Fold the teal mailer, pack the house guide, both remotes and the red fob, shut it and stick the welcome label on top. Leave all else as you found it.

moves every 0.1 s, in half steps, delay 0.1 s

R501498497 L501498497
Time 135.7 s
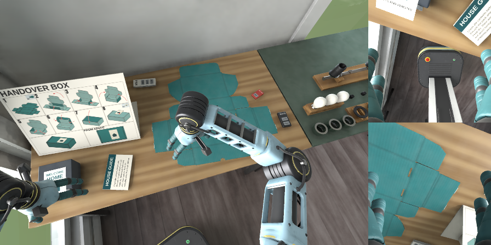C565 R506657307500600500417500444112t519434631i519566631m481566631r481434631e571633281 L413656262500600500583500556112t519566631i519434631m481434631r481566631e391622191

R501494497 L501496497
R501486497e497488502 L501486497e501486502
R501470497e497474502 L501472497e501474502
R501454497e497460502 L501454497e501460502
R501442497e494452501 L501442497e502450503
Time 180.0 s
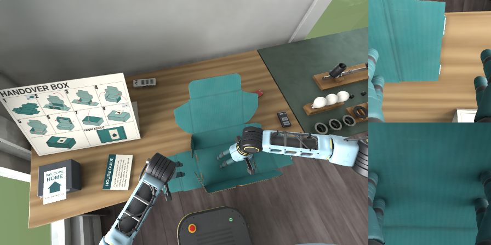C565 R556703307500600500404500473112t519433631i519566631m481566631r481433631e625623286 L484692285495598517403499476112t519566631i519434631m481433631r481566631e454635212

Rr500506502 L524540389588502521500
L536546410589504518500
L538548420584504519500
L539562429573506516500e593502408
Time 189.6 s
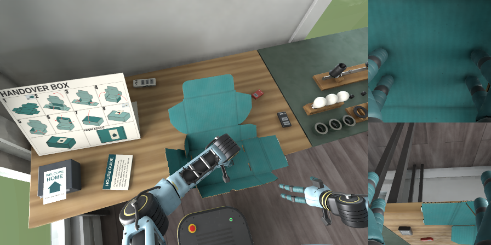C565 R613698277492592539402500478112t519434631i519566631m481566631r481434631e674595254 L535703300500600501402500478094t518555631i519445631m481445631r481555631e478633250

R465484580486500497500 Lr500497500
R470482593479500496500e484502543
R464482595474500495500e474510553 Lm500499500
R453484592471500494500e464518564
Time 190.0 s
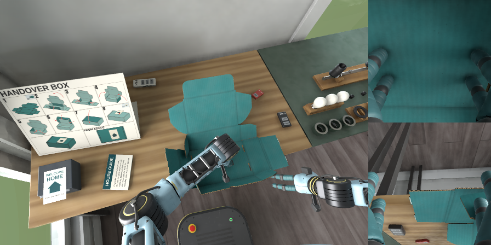C565 R606697286493594535402501479112t519434631i519566631m481566631r481434631e671600259 L535703300500600500402500478094t519554631i519444631m481445631r481555631e478633250

R437486576465500493500 Li500501500
R421488558465500493500m500501499
R410490537471500494500 Lr500497501
R407494520479500496500 Li500501500
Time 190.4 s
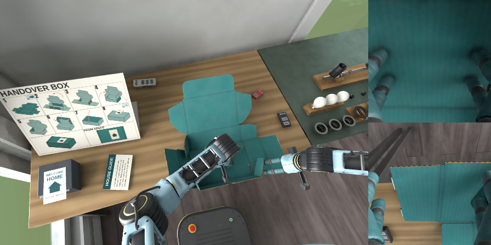C565 R596694299497599516402500478112t519434631i519566631m481565632r481434631e664604269 L535703300500600500402500478094t519555631i519445631m481445631r481555631e478634250

R412494502 Li500502500
R425494492 Lt500498501
R446496489i500505498 Li500502501
R475498497i500506498
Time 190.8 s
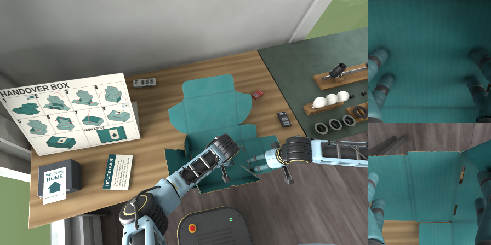C565 R583693300498600509402500478112t519434631i519562632m481566631r481434631e654610277 L535703300500600500402500478094t519555631i519445631m481446631r481555631e478634250

R513498525497500499500
R546496556492500498500i500505498
R576492585489500497500 Li500503501r500497501
R591492606486500497500i500502499
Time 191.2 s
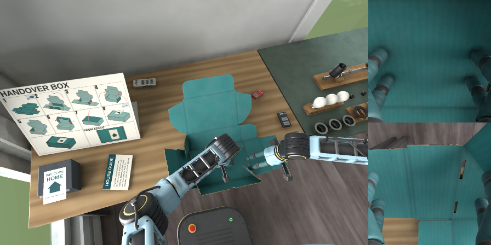C565 R585693304499600507402500478112t519434631i519568631m481566631r481434631e653611278 L535703300500600500402500478094t519555631i519444631m481445631r481555631e478634250

R598498618i500499500
R596506629492500498500i500498501
R579514637496502498500i500498501 Lt500498502i500503501
R557520643500502496500
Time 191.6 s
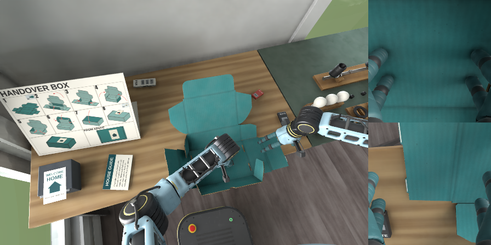C565 R599693320500600501402500478112t519434631i519568630m481566631r481434631e655606279 L535703300500600500402500478094t519555631i519445631m481445631r481555631e478634250

R523522648502500492500 Li500504501r500496502
R491522646504500491500 Lr500497501
R460520630504500491500 Li500507501m500505501r500493501
R437518604505500492500 Lt500491501i500516502m500515502r500484501
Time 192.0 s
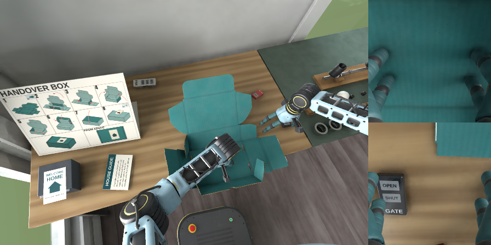C565 R605697346503600500402503478112t519434631i519567631m481566631r481434631e644609287 L535703300500600500402500478094t519555632i519445631m481446631r481554632e478633250

R420514554504500495500 Lt500484501i500527501m500526501r500473500
R420510504503500501500e446506515 Lt500480501i500530500m500530500r500470500
R452502459e518498496 Lt500483500i500525500m500525500r500476500
R489496429 Lt500492500i500512500m500510500r500489500
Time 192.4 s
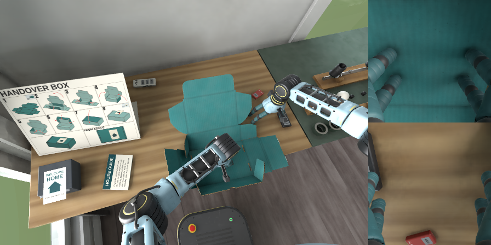C565 R594699354504600501402504479112t519434631i519566631m481566631r481434631e625612293 L535702300500600501402500479073t519547632i519458632m481459632r481542632e478633250

R515490409499500503500 Lt500499500i500500501m500499501r500499501
R518486400499500506500 Lt500504501i500496501m500493501r500503501
R504484396 Lt500505500i500493500m500491500r500505500
R487482398496500505500 Lt500506500i500490500m500488500r500507500
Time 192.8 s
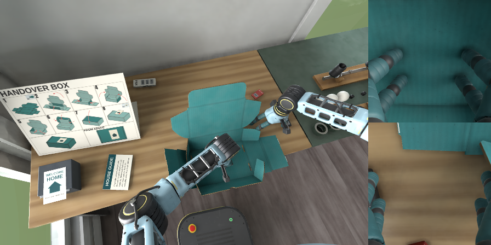C565 R594697343503600502402503479112t519434631i519566631m481566631r481434631e638610289 L535702300500600501402500479067t519544632i519461632m481464632r481541632e478633250

R461482406 Lt500507500i500489500m500487500r500508500
R441484419 Li500488500m500486500r500509500
R425488436498498501500 Lt500507500i500487500m500489500r500509500
R419492451 Lt500507499m500491499r500509499
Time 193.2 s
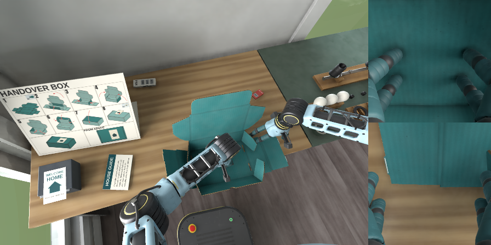C565 R589694326501600501402501479112t519434631i519565632m481566631r481434631e646609285 L535702300500600500402500479069t519546632i519461632m481454632r481543632e478633251

R418494473i500501499 Li500486500r500509499
R424494490
R444494501 L494528494498500501500m500498500r500511500
Rm500505499 Lt500501500i500487500
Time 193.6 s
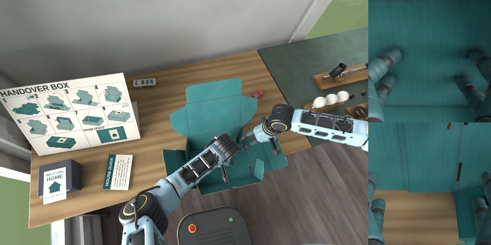C565 R578693322501600501402501478112t519434631i519566631m481563632r481434631e640612287 L535703300500600501402501479076t519553631i519460632m481448631r481542631e478633250

hold
Rm500504499
hold
hold
R533498496m500501499e529484494
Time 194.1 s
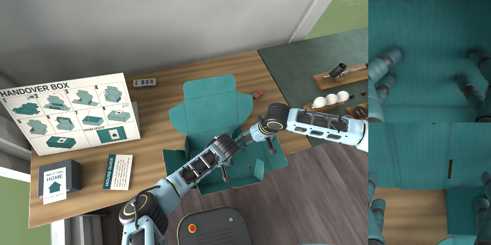C565 R575693322500600500402500478112t519434631i519566631m481567631r481434631e638613288 L535703300500600500402500479077t519553631i519460632m481447632r481542631e478633250

R570494492
R611490490
R634490488503500501500
R638490472511502503500m500499501
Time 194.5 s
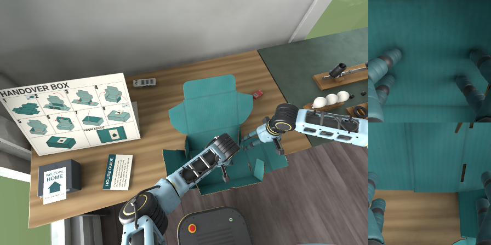C565 R583692321500600501402500478112t519434631i519566631m481568630r481434631e645610286 L535703300500600500402500479077t519553631i519460632m481447632r481542631e478634250

R632494447524502504500m500498501 Li500486500
R612504415546500507500
R587516390566500511500
R555528387576498517500
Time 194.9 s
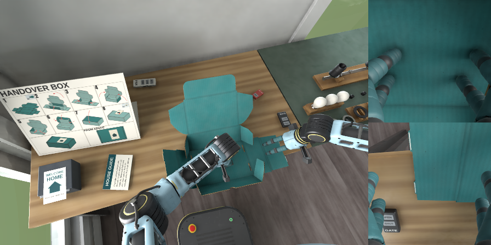C565 R602691316499600509402500479112t519434631i519566631m481567631r481434631e663601272 L535703300500600500402500479077t519553631i519460632m481447632r481542631e478633250

R526536393580498519500
R507546404581496521500
R498554409586496522500
R491570421580496524500
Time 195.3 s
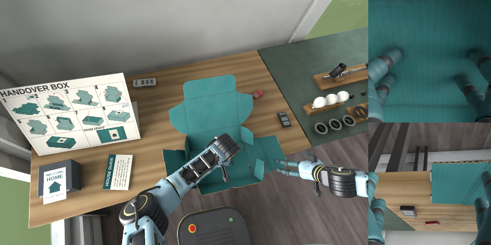C565 R613695301493587548402503480112t519434631i519566631m481566631r481434631e672598257 L535703300500600500402500479077t519554631i519460632m481447632r481542631e478634250

R484588435566496520500
R478594464547496516500e436618483
R477588497
R478562530
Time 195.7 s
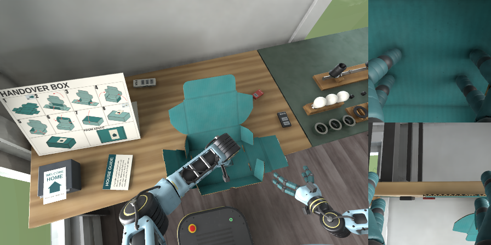C565 R612708289483557580402501479112t519434631i519566631m481566631r481434631e665615252 L535703300500600501402500479077t519554631i519460632m481447632r481542631e478634250

R480530552
R485490549497502499500
R489450532494502499500
R488426522480502494500
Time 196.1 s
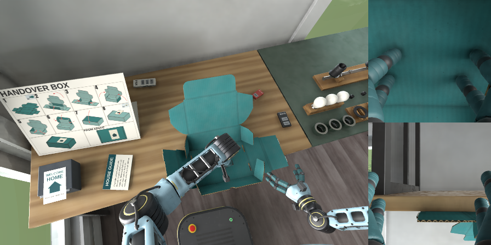C565 R609715295482552583402500478112t519434631i519566631m481566631r481434631e660622254 L535703300500600500402500479077t519554631i519460632m481447632r481542631e478634250

R481414523461500491500
R467414534442500486500
R452420541431500486500
R435426542429500487500
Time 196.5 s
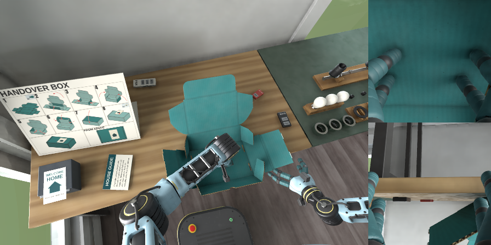C565 R608703298486567573402502480112t519434631i519566631m481565631r481434631e667611256 L535703300500600501402500479077t519554631i519460632m481447632r481542631e478634250

R421434539430500489500
R411446527433498490500e462498575
R406456511433498490500m500501499
R406472496444496490500m500502499
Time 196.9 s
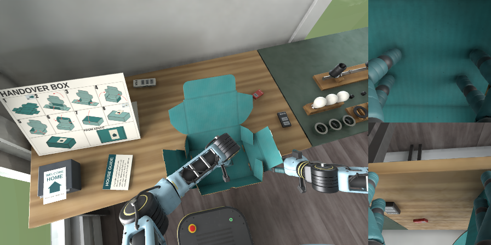C565 R600694303492587548402502480112t519434631i519566631m481565631r481434631e666605265 L535703300500600500402500479077t519554631i519460632m481447632r481542631e478634250

R413488488
R432500488482498497500
Ri500505499m500505499
R491496505496500500500i500510497m500508497 Lt500501499i500482499m500499499r500514499
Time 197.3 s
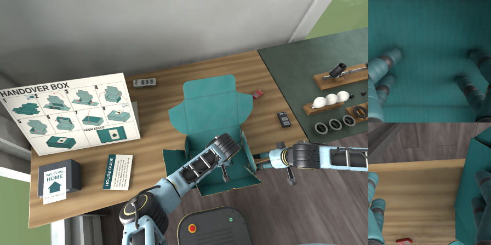C565 R586691303496597522402501479108t519434631i519558633m481561633r481434631e657610275 L535703300500600500402500479077t519554631i519460632m481447632r481543631e478633250

R529484524496500500500i500513496m500510497 Lt500501500i500479499r500517499
R561470542493500500500i500515495m500510496 Lt500501500i500476498m500499500r500519499
R587458554493500500500i500512495m500508497 Li500474497m500499500r500521498
R603442557493500500500i500508496 Li500474496r500521497
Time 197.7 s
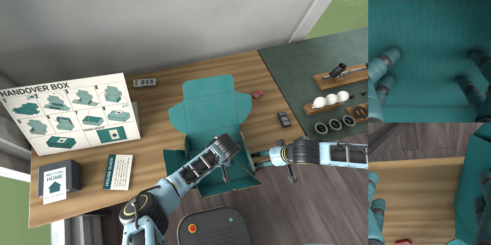C565 R586690304496598520402501478112t519434631i519563632m481565632r481434631e658608275 L535703300500600500402500479080t519554631i519458632m481446631r481544632e478633250

R611428551493500500500i500501499m500499500 Li500482495r500520497
R603410545493500497500i500496502m500497501 Li500492497r500515497
R586396541i500495502m500496501 Li500506501r500499500
R536398532496500498500i500496502 Li500512503m500501501r500491502
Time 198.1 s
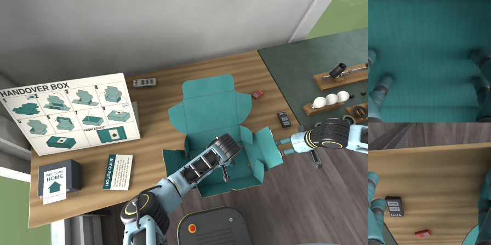C565 R605678313496599516402500478112t519434631i519571629m481569630r481434631e667596268 L535703300499600500402499479106t518554631i519432628m481445630r481566629e479633251

R471408518 Li500513503r500489502
R418434501 Lm500502502
R392462489i500499500e458528561 Lr500495501
R409484485 Li500504501
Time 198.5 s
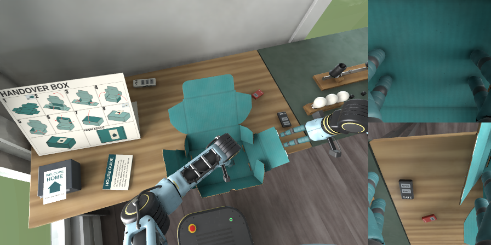C565 R606663317497599515402500478112t519434631i519567631m481566631r481434631e669591268 L535703300500600500402500479096t518554631i519443630m481444630r481557631e479633251

R443496491 Li500504501r500496501
Lm500503501
L492524495
Lt501501501
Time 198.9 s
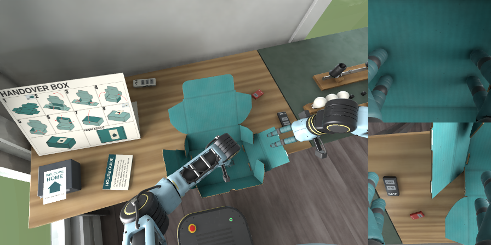C565 R595661315497599514402501478112t519434631i519566631m481566631r481434631e664594275 L535703300500600500402500479093t518554631i519444631m481444631r481556631e479634251

Li500503501r500496501
Lm500504501
Li500503501r500496500
Lt501501500r500496500
R494500499 Lr500496500
hold
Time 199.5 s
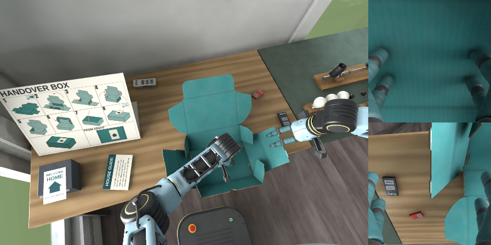C565 R594661315497599514402500478112t519434631i519566631m481566631r481434631e664594275 L535703300500600500402500479093t518554631i519445631m481445631r481555631e479633251

hold
Li500504501m500504502
R498502501
Lr500498501
Rt500507500i500492500m500492500r500507500 L491520496
R492502502497500499500t500512500i500487500m500487500r500512500 L489504502
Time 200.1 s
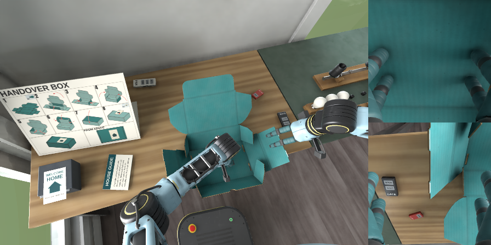C565 R594661315497599514402500478112t519434631i519566631m481566631r481434631e663595275 L535703300500600500402500479093t519555631i519446631m481445631r481553631e479633251

R487502506t500512500i500488500m500488500r500511500 L489492516i500503501m500505501r500499501
R482502509497500499500t500511500i500489500m500488500r500511500 L490490548
R479502508497498499500t500512500i500488500m500488500r500511500 L496492578
R476504507496498498500t500512500i500488500m500488500r500511500 L497496591500496500500t499499500i500499500m500502500r500502500
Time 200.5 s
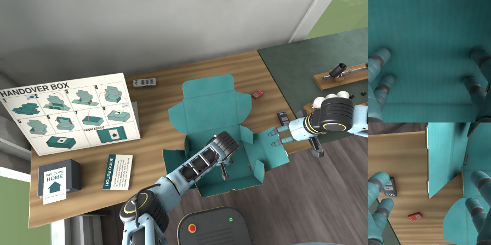C565 R593662316497599513402500478089t519448631i519553631m481553631r481446631e662595276 L534702303500600500402500479091t519555631i519448632m481447632r481553632e479633252

R476504507494498499500t500511500i500489500m500488500r500511500 L493498589500494500500i500497499m500498499r500502499
R473506510494498499500t500512500i500489500m500488500r500511500 L484498580502492499500m500496499
R470506512494498499500t500512500i500488500m500488500r500511500 L477498570502492499500
R466506514494498499500t500505500i500489500m500490500r500511500 L480500548503494501500
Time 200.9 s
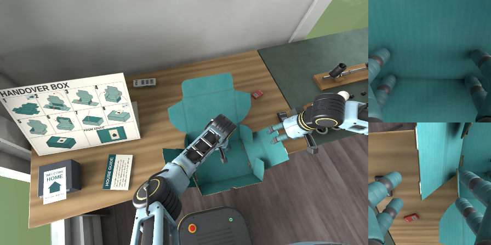C565 R589663317498599510403500477061t519462631i519540631m481539631r481459632e659597280 L533702317500600499403500477092t518554631i519446631m481447632r481554631e487628259

R464506515494498499500t500505500i500495500m500495500r500504500 L491494520503496501500
R466506514494498499500t500502500i500496500m500497500r500505500 L502474480
R466506514494498499500t500504499i500495499m500495499r500505499 L510450444
R468506513494498499500t500510498i500484497m500485497r500516497 L515428413506500501500
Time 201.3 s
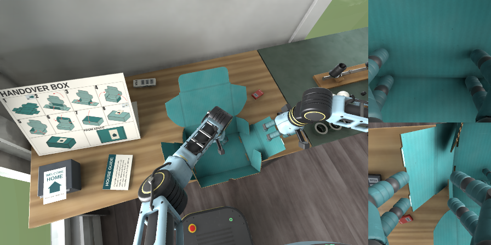C565 R584664320499600506403500476045t519470631i519531631m481531631r481467632e653600284 L531701322500600499403500474093t518554631i519445631m481445631r481555631e489626262

R468506513t500501500i500499500m500499500r500502500 L520414394509500504500
R470506512496498498500t500497500 L522408379517500504500
R472506512497498499500t500495501i500507501m500507501 L524410370524500509500
R476504510497496499500r500497500 L526432359538500512500
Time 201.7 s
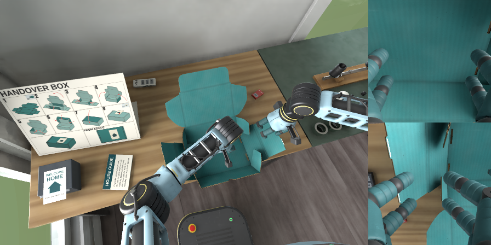C565 R579665322500600503403501475036t519473631i519525631m481525631r481474631e648601288 L534689308499600505403500474093t518554631i519445631m481445631r481555631e478630255

R477504509497498499500 L528462354547500516500
R481504507497498499500 L530496357553498514500
R484504505 L528516377551500514500e500526453
R490502504 L520518415536500509500
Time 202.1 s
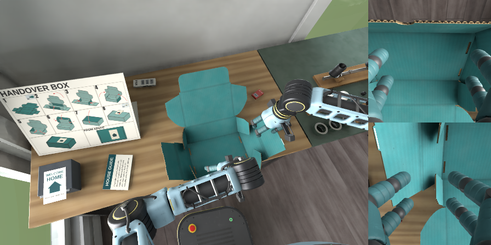C565 R575666324500600501403500474042t519471631i519529631m481529631r481471631e644603290 L538681287491595528403499474093t518554631i519445631m481445631r481555631e472635245

R494500501
R497500499500500500500
hold
hold
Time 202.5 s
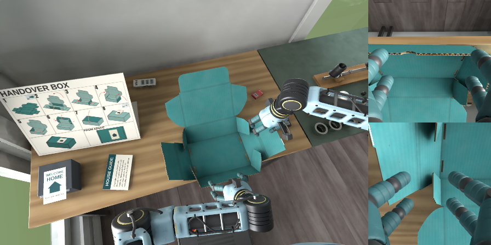C565 R574666325500600501404500473042t519471631i519529631m481529631r481471631e642603291 L541683277488589543404499474093t518554631i519445631m481445631r481555631e472637241

hold
hold
hold
R502498496 L498500497
L497500495
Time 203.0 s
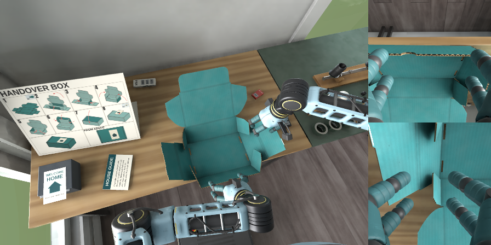C565 R574666325500600501404500473042t519471631i519529631m481529631r481471631e642603291 L541683277488590543404499474093t518554631i519445631m481445631r481555631e472637241

hold
hold
hold
hold
L501520502
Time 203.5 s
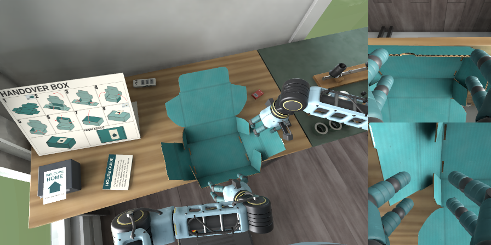C565 R575666325500600501404500473042t519471631i519529631m481529631r481471631e643603290 L541683276488590543403499474093t518554631i519445631m481445631r481555631e472637241

L504542507502500499500
L500560516
L495568526
L490570534
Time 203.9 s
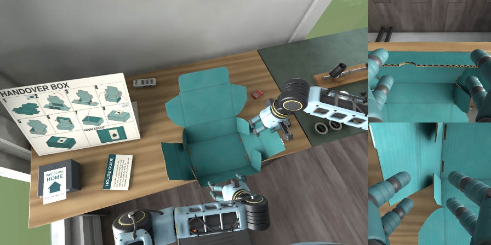C565 R575666325500600501404500473042t519471631i519529631m481529631r481471631e643603291 L541689278488589543404500474093t518554631i519445631m481445631r481555631e473637241

L488570538
L489562535
L490554530
L493544523
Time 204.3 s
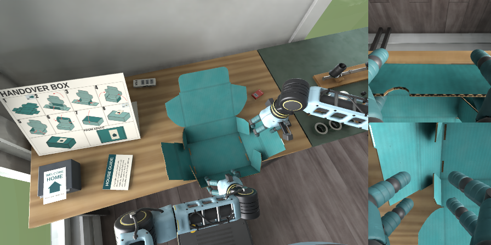C565 R575666325500600501404500473042t519471631i519529631m481529631r481471631e643603291 L540699284488589543404499474093t518554631i519445631m481445631r481555631e474638240

R496502498 L493538516497502499500
R485522507 L494522513483502496500
R474546516 L495508510467500492500
R467566523 L493504511450500488500
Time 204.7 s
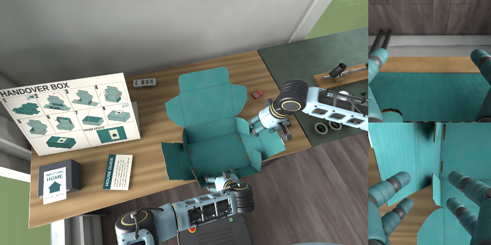C565 R574668325500600501404500473042t519471631i519529631m481529631r481471631e642603291 L539705287490591540403500474093t518554631i519445631m481445631r481555631e474638241

R467576527 L494502513442500486500e502482534
R476576522 L492502514438500484500r500500501
R485570518 L492500514437500485500m500501501
R491564512 L494502513438500484500
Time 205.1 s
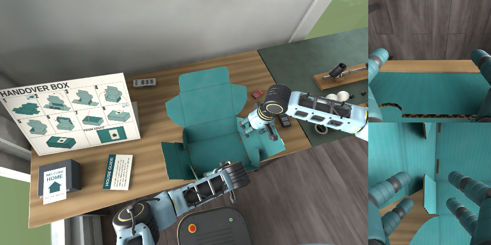C565 R569679328500600500404500474042t519471631i519529631m481529631r481471631e634608292 L539703288497599512403500474093t518554631i519445631m481445631r481555630e474635245

R496558509 L496502512444500485500m500502501
R497540507 L495504508459498490500
R498522504 Lr500499501
hold
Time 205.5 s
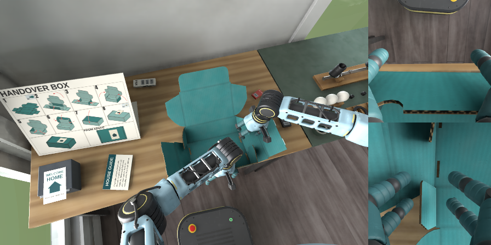C565 R568688330500600500404500473042t519471631i519529631m481529631r481471631e631611292 L539702289504599485403500474093t518554631i519445631m481445631r481555631e477633251

Lm500502501
Lr500498501
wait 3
R499500503
R498500504 Lt500500499r500497501
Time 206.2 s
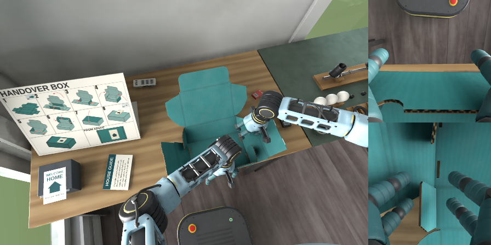C565 R568688330500600501404500473042t519471631i519529631m481529631r481471631e631612292 L539702289504598483403500474093t518554631i519445631m481445631r481556631e478633251

hold
hold
Lt501501500m500503502
hold
hold
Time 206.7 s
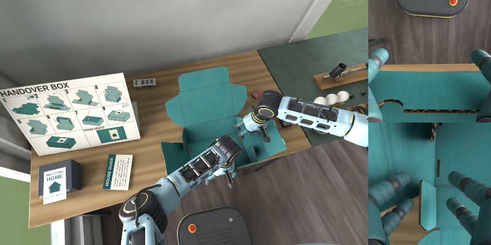C565 R568688331500600501404500474042t519471631i519529631m481529631r481471631e630612292 L539702289505598483403500474093t519555631i519445631m481445631r481555631e478633251

R500500500t500496500m500491501r500509501 Lr500496501
Rm500484496r500516496
Rm500484496r500516496 Lt499500501r500496502
Rm500484495r500516495
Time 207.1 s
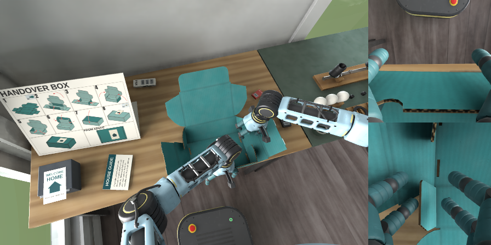C565 R568688331500600501404500473045t519468631i519529631m481519630r481481630e630612292 L538702289505598483403500474094t519555631i519445631m481445632r481555631e478633251

Rm500485494r500515494
Rm500486493r500514493 Lt500499500m500504500
Rm500486493r500514493
Rm500486492r500514492 Lr500495501
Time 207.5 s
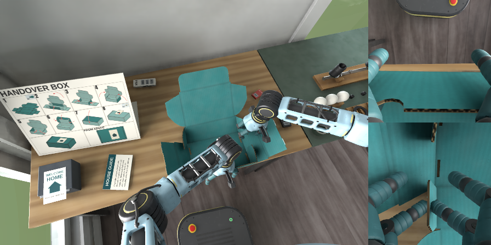C565 R568689331500600501404500473045t519467631i519529631m481508626r481492626e630612292 L539702289505598483403500474093t518555632i519445631m481445632r481555632e478633251

hold
hold
R498502482
R500508465
R499516452 Lr500494500
